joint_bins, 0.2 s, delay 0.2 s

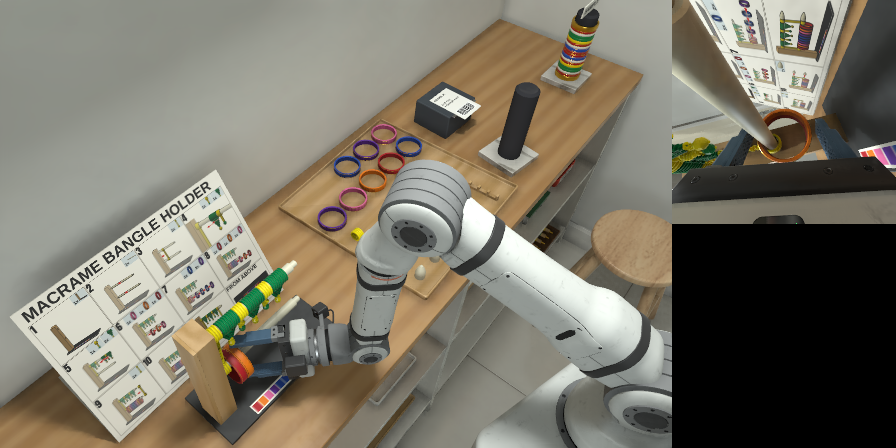R joints -34 54 123 -28 -81 -80, 503 421 101, 47 88 -10, -17 -2 -98, 80. Torso joints 518. Base. Camera 15 547 1015, 54 -36 -76, -56 -83 0

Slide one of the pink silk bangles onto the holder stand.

136 122 144 114 124 108 185 128 128 128 128
